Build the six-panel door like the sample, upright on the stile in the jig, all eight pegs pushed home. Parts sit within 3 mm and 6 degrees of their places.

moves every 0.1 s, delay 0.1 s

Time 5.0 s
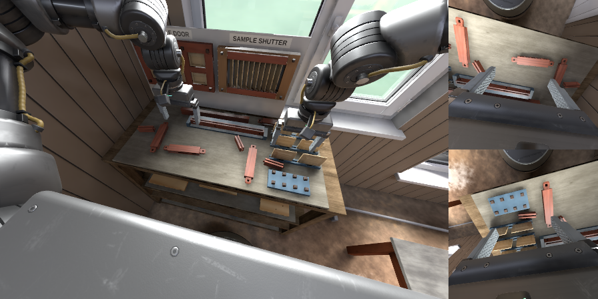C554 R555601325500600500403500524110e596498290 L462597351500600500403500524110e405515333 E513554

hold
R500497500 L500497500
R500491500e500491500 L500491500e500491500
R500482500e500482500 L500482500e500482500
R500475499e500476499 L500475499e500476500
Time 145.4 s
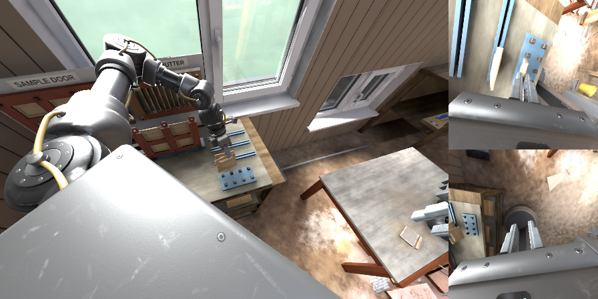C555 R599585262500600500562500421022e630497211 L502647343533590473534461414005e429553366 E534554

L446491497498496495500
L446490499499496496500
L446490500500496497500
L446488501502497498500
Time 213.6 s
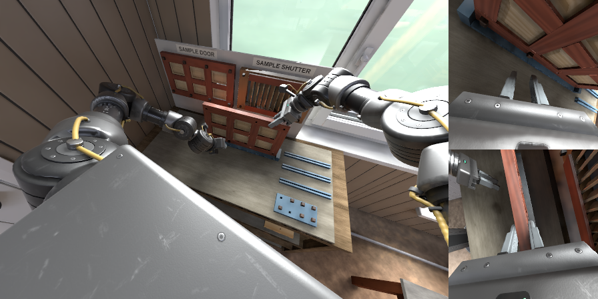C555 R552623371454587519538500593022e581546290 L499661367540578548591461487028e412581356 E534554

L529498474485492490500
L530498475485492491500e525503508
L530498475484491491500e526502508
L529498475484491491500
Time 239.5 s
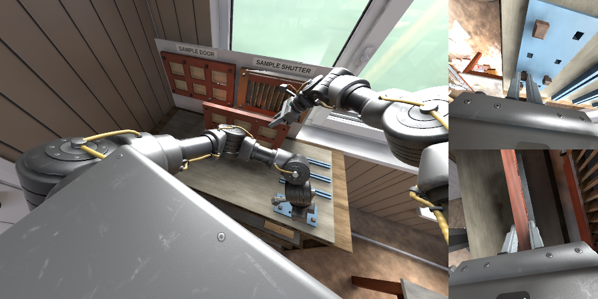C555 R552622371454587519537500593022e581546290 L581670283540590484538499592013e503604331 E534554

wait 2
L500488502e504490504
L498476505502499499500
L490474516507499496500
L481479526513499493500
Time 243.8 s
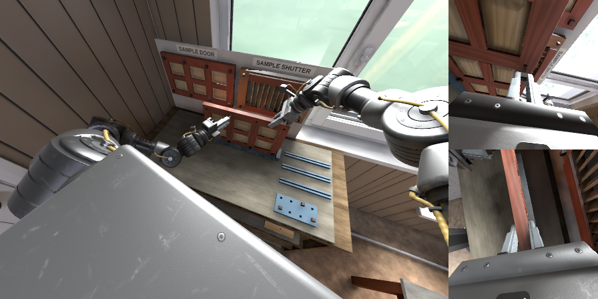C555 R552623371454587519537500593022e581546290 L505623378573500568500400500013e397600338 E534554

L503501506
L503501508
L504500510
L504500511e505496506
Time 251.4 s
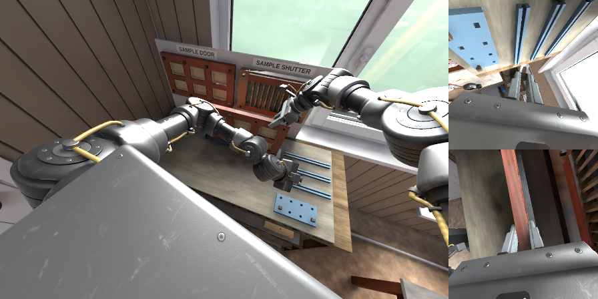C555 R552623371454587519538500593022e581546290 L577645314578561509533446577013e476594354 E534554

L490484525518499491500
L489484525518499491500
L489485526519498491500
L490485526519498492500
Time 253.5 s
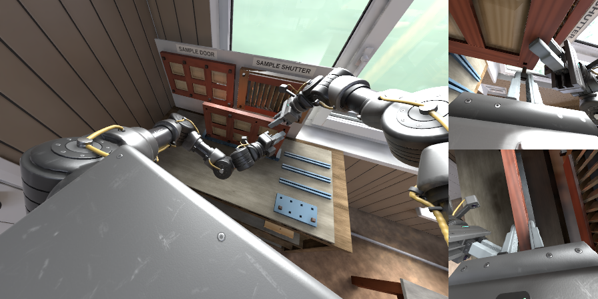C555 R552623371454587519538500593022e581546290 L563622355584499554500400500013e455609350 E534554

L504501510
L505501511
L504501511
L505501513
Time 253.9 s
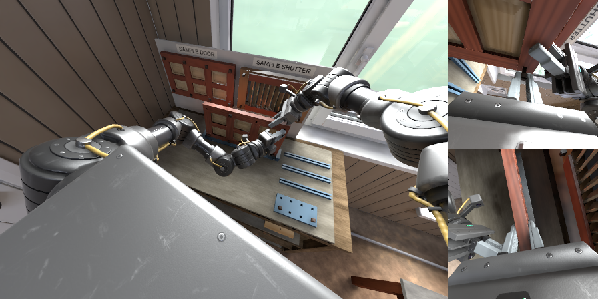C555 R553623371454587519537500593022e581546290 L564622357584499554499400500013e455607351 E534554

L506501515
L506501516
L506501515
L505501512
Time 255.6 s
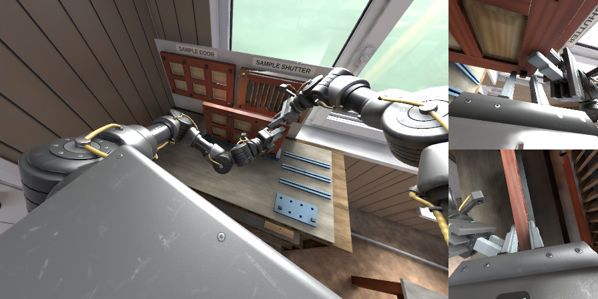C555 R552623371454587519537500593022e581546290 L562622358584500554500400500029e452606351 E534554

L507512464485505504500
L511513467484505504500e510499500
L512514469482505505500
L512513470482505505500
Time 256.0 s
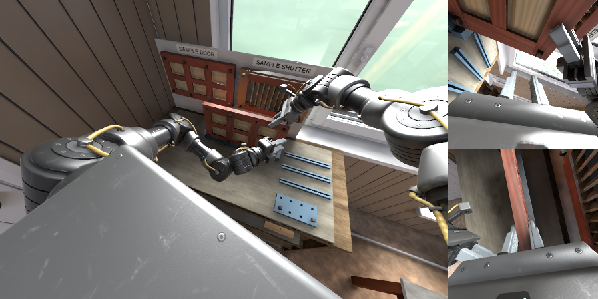C555 R552623371454587519537500593022e581546290 L563627344587514547506402520029e453608350 E534554

L513513469482505505500
L514514470482504506500
L514514471482503507500e517485508
L514513470482503507500e519483508
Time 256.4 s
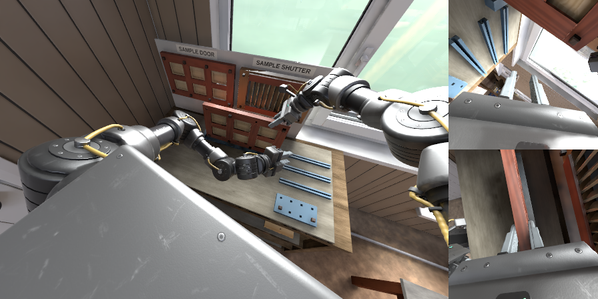C555 R552623371454587519537500593022e581546290 L568633331588532535515411544029e459606351 E534554

L514513471482503507500e519484507
L514514470482502507500e520487504
L513515471482501508500
L513515470482501509500
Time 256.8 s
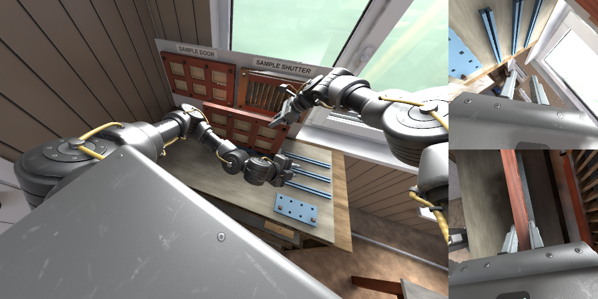C555 R552623371454587519537500593022e581546290 L574638318585548522524427563029e467600353 E534554

L513515472483501510500
L513516472483500510500
L513516472483500511500e533499488
L513517471483499511500e533499486
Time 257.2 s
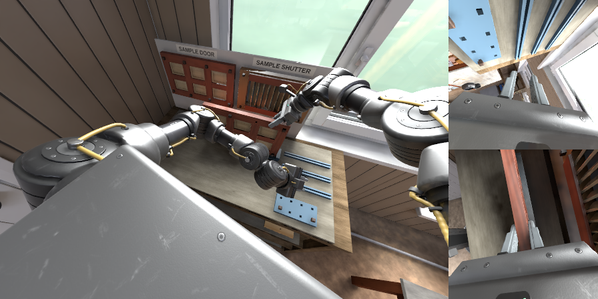C555 R552623371454587519537500593022e581546290 L579644305578562509533447579029e478600350 E534554

L513516472484499511500
L513516472484498512500
L512516473485498512500
L512517473485498512500
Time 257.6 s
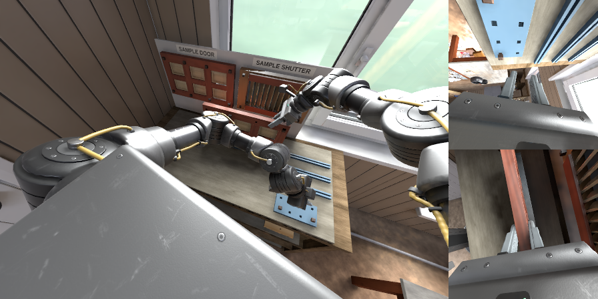C555 R552623371454587519537500593022e581546290 L585650293567574494538473589029e491600343 E534554

L512518475487498511500
L511518478489498509500
L509517484493499506500
L506517489
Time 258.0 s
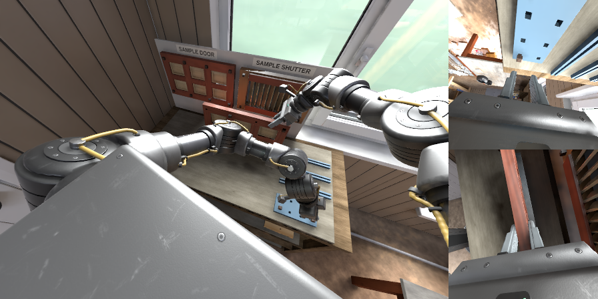C555 R552623371454587519537500593022e581546290 L590658281555581480537498593029e502603333 E534554

L503511495499500501500
L501504499
hold
hold
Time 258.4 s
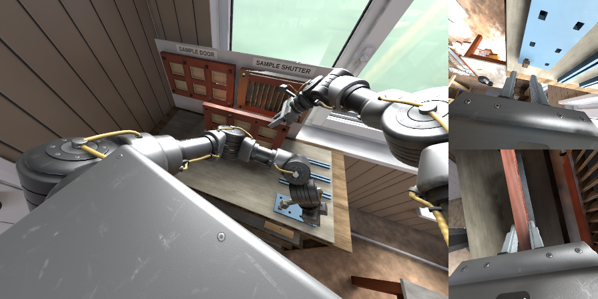C555 R552623371454587519537500593022e581546290 L591662279553582479537500593029e503605331 E534554

hold
L501509502
L501517502500501500500e498505498
L500521501e498506497
L500517502
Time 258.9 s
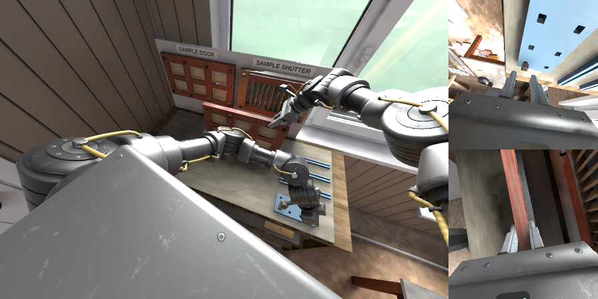C555 R552623371454587519537500593022e581546290 L591666279553582478538500593029e502606330 E534554

L500510501
L500504501
hold
L500501501500500500471
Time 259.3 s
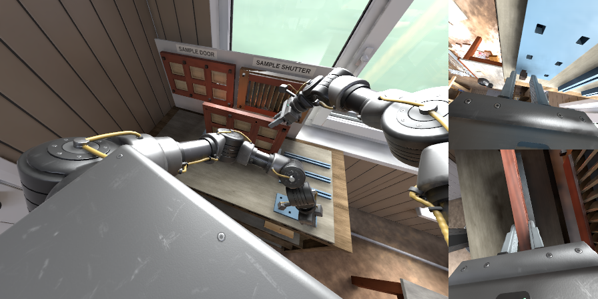C555 R552623371454587519537500593022e581546290 L591670279553582478538500593029e502607329 E534554

hold
hold
hold
hold
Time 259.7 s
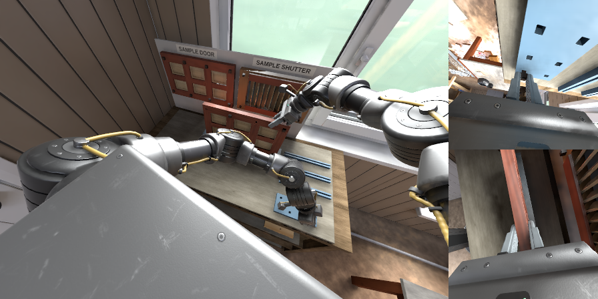C555 R552623371454587519537500593022e581546290 L591670279553582479538500593013e502607329 E534554

hold
L500488501
L498475504500500499500
L490469515504501496500
L482471525508501493500
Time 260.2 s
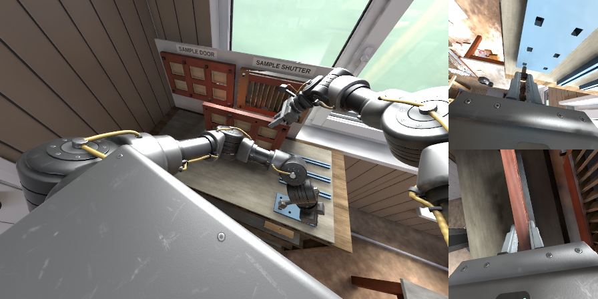C555 R552623371454587519537500593022e581546290 L590663281554581479538498593013e502605331 E534554

L477476530512502490500
L477480532514502488500e466493528
L477483531515502488500e464495525
L478483532515502489500
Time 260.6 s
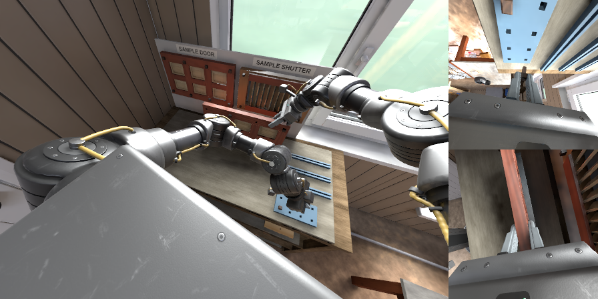C555 R552622371454587519537500593022e581546290 L580652294567574493538473588013e487601345 E534554

L477484533516502489500
L478485533516501489500
L477486533516501490500
L477486532517500490500
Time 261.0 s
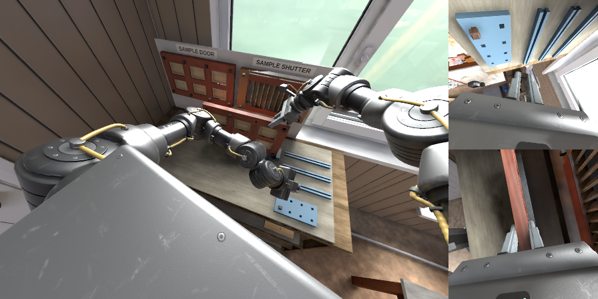C555 R552622371454587519537500593022e581546290 L572646306577564506535451580013e473601351 E534554

L477486533517500490500e452510501
L477486534517499491500e454512497
L478485534517499491500e458515492
L477486535518498492500e459518487
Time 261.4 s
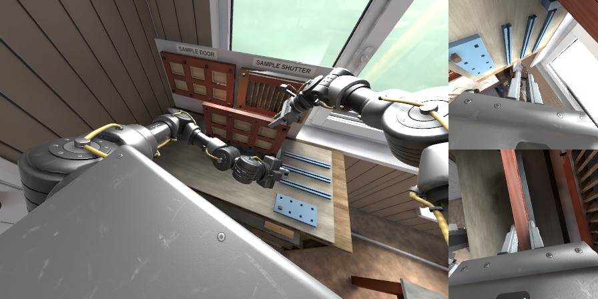C555 R552623371453587519537500593022e581546290 L561639321585549521526427563013e450606352 E534554

L476486535519497492500e463517486
L476487536519497492500
L477487536519496493500
L477487536519496493500
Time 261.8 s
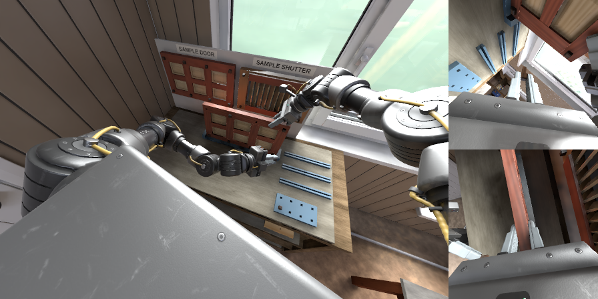C555 R552623371454587519537500593022e581546290 L552634333588534533517412545013e438610349 E534554

L477487535518495494500
L477487536518495494500
L478487536518494494500e481497496
L479488535517494495500
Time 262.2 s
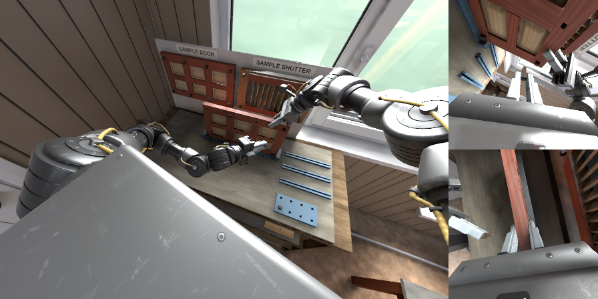C555 R552623371454587519537500593022e581546290 L542628348587516546507403522013e427611345 E534554

L481489535515494496500
L484491534512496497500
L490494529508497498500
L496496523
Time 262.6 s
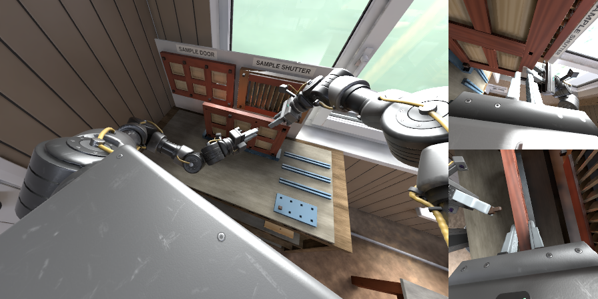C555 R552623371454587519537500593022e581546290 L534623363584500554500400501013e419607345 E534554

L499499514
hold
hold
hold
hold
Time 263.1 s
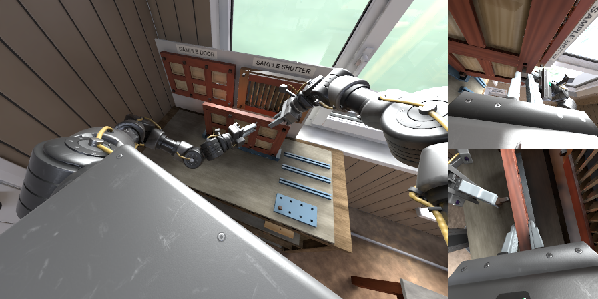C555 R552623371453587519537500593022e581546290 L534623366584500554500400500013e419606346 E534554

hold
L501501500
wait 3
L501501503501500500500
L501500504
L502500507
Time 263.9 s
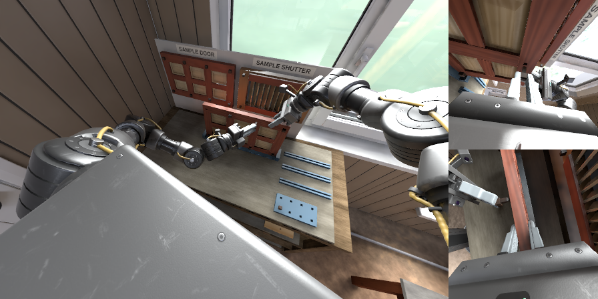C555 R552623371453587519537500593022e581546290 L534623366584499554500400499013e419606346 E534554

L503501510
L504501511
L505501511
L505501512
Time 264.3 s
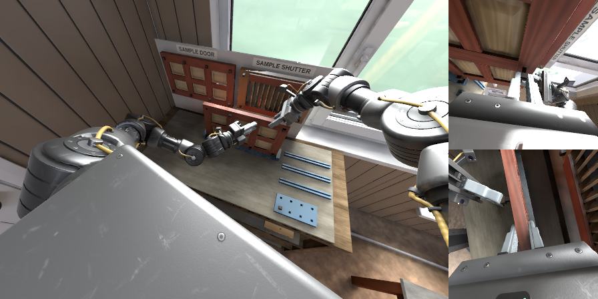C555 R553623371453586519538500593022e581546290 L535622369584499554499400499013e419605347 E534554

L505500513
L505500513
L505501513
hold
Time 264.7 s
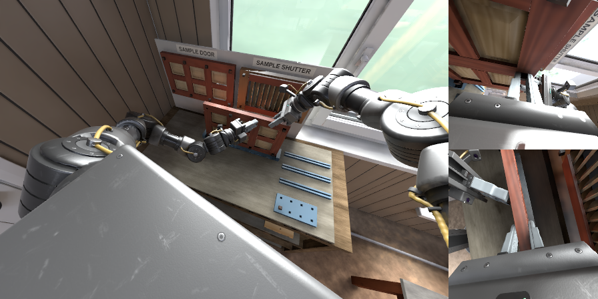C555 R553623371454586519539500592022e581547290 L537622373585499553499400499013e420604348 E534554

L503500508
hold
hold
L501501504
L500501501500498500510e503501501
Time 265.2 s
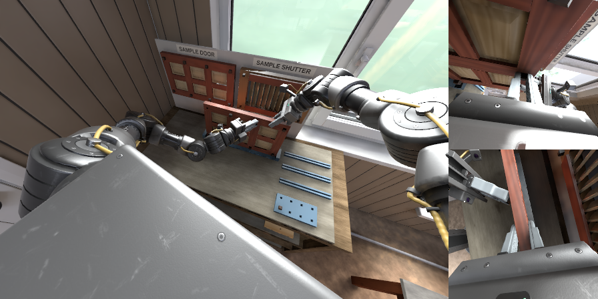C555 R553623371454586519538500592022e581547290 L537623373585499553499400499013e420604348 E534554

L500501500500498500506
hold
hold
L500501501500500500509
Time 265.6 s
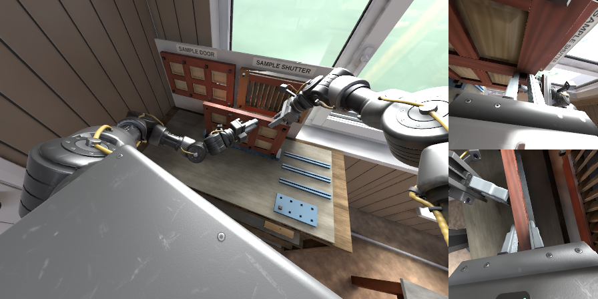C555 R553623371454586519538500593022e581546290 L536622373584499555499400499019e421604348 E534554

L492501495
L484502486499500501500
L487507474494502502500
L496511465488505503500
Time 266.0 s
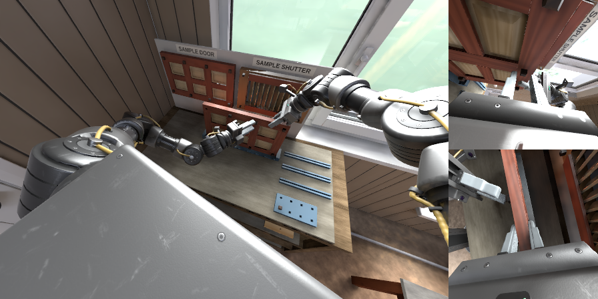C555 R553623371454587519537500593022e581546290 L532623367584502554501400502028e417604346 E534554

L505513464484506503500
L509513467483506504500
L511513470482505505500e507495506
L512513471482505505500e510494508
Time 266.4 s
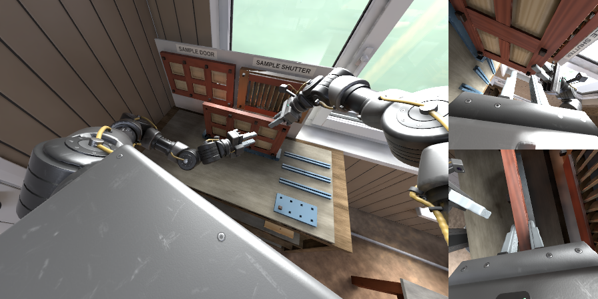C555 R552623371454587519537500593022e581546290 L534628354587516546506403522028e416604346 E534554

L513514470482504506500e512495509
L513514470482504506500e514495509
L513513471482504506500e516493510
L513514470482503507500e519491512
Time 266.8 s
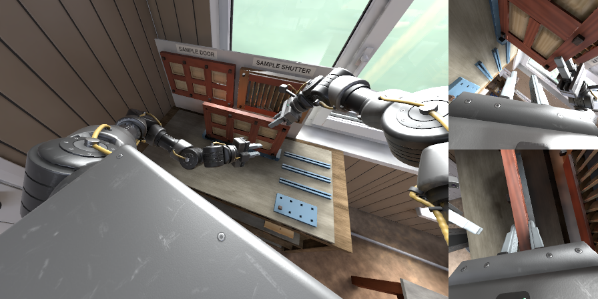C555 R552623371454587519537500593022e581546290 L539633341588534534516413546028e421602349 E534554

L513514471483503507500e524488514
L513514471482502508500e528485516
L513514472482501508500e532482517
L513514471482501509500e538479517
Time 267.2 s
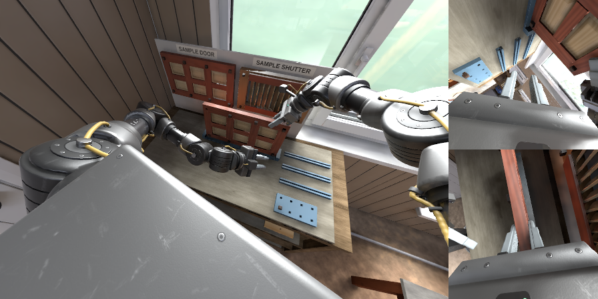C555 R552623371454587519537500593022e581546290 L544639328584550521526429565028e430598354 E534554

L513515472483501509500e542477516
L513515472483500510500
L513515472483500510500
L513515472483499511500
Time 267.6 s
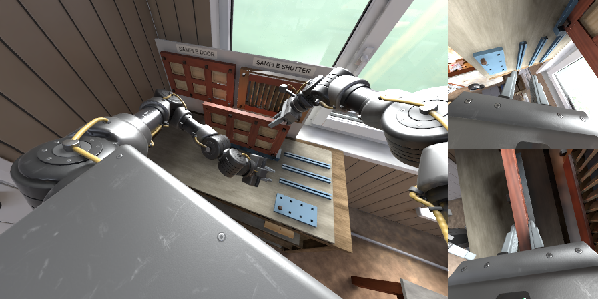C555 R552623371454587519537500593022e581546290 L550645314576565505535453581028e452588361 E534554

L512516472483499511500
L511516473484498512500
L511517473484498512500
L512517474485498512500
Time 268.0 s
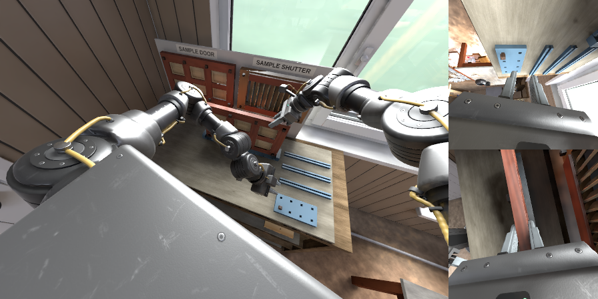C555 R552623371454587519537500593022e581546290 L554651304566575492538475589028e467584361 E534554

L511517476487498511500e535497490
L510518478489498510500
L508518483493499507500
L506517489496499504500
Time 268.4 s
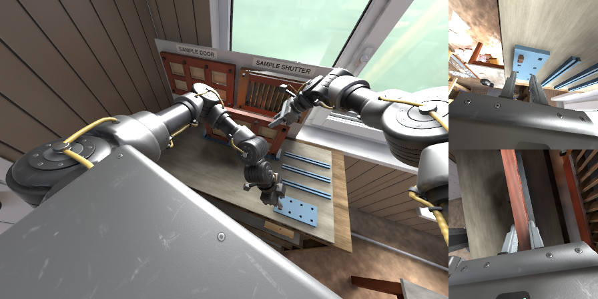C555 R552623371454587519537500593022e581546290 L559659294555581480538497592028e481583357 E534554

L504510496
L501505499
L500501500
hold
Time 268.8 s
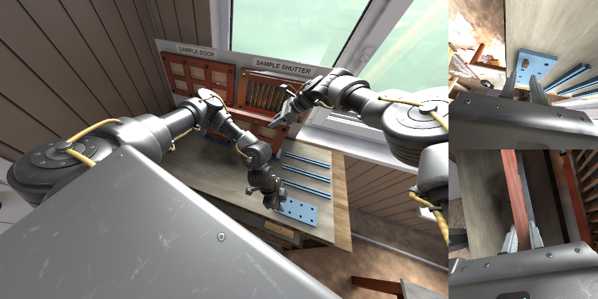C555 R552623371454587519537500593022e581546290 L560662292553582479537500593028e484587354 E534554

hold
hold
L500500502
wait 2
L500500501
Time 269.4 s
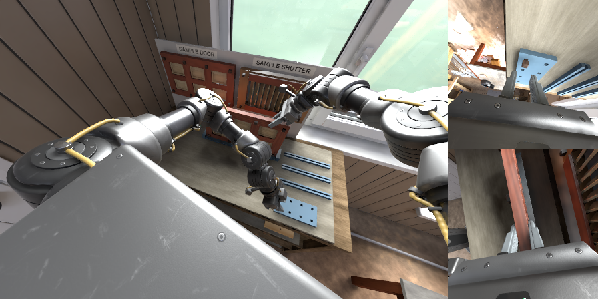C555 R552623371454587519537500593022e581546290 L560662292553582479537500593028e484587354 E534554

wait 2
L501509501
L501517501
L501520500
L501517500
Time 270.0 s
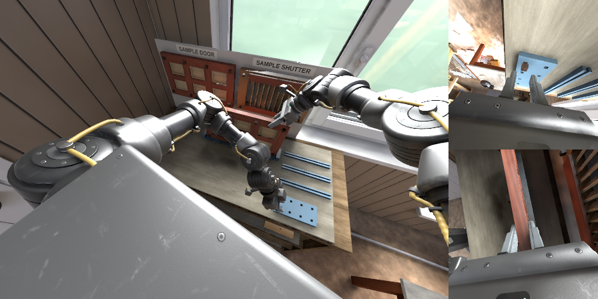C555 R552623371454587519537500593022e581546290 L560666292553582479537500593028e483591353 E534554

L500510501
L500504501
hold
L500501501500500500472
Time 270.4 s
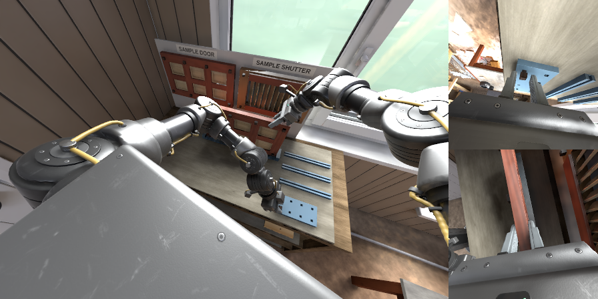C555 R552623371454587519537500593022e581546290 L560670292553582479537500593028e482593352 E534554

hold
hold
hold
hold
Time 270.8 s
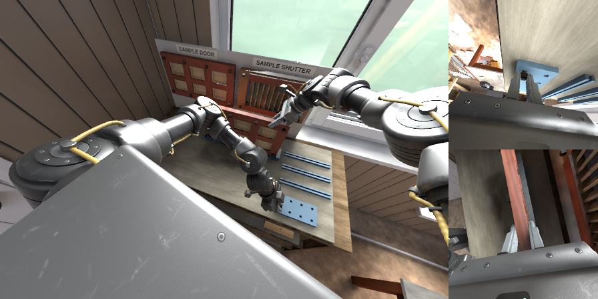C555 R552623371454587519537500593022e581546290 L560670292553582479537499593013e482593352 E534554

hold
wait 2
L500487501
L496475504500501499500e499480510
L486471516503501496500
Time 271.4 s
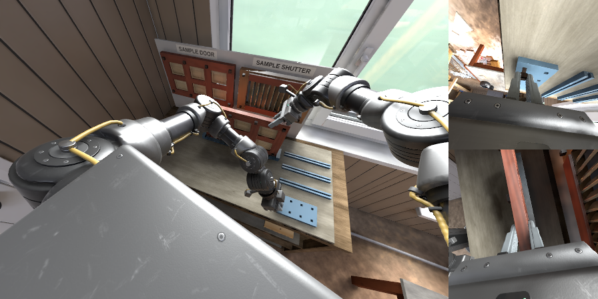C555 R552623371454587519537500593022e581546290 L559664292554582479538499593013e482589354 E534554

L474473527507501493500
L468476534511502490500
L466479536514502489500
L467483536515502488500e431503508
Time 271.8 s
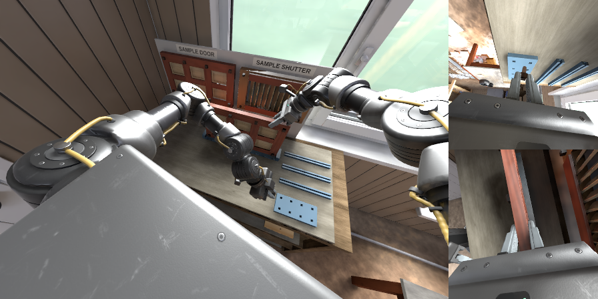C555 R552623371454587519537500593022e581546290 L549655303562578487539484591013e469584360 E534554

L467484536515502488500
L466484537516502488500
L466484537517501489500
L466485538517500489500
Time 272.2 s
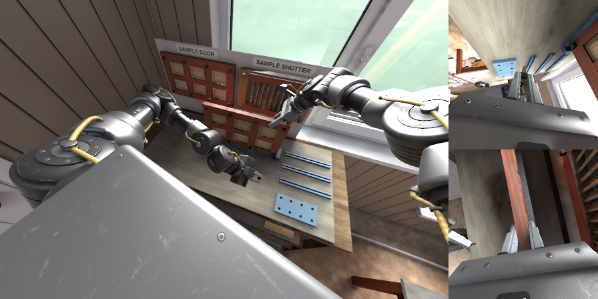C555 R552622371453587519537500593022e581546289 L535647318574568501537458583013e439586361 E534554

L466486538518500489500
L465486539518500490500e438497475
L466486539518499491500e448491477
L466486539518499491500e454487478
